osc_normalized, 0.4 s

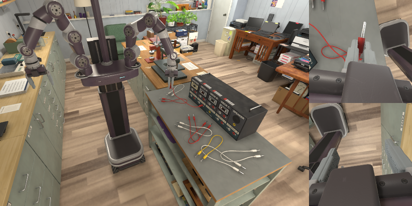R 149 -435 357, 0 0 -100, 0 -100 0, 94. L 315 400 237, 24 -12 -96, -45 -89 0, 13. Base. Camera 1233 -122 889, -73 31 -62, 39 92 0

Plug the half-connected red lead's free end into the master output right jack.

[-0.002, -0.003, -0.001, 0.000, 0.000, 0.000, -1.00, -0.013, 0.202, 0.293, 0.014, 0.071, 0.642, 0.99, 0.000, 0.000, 0.000]
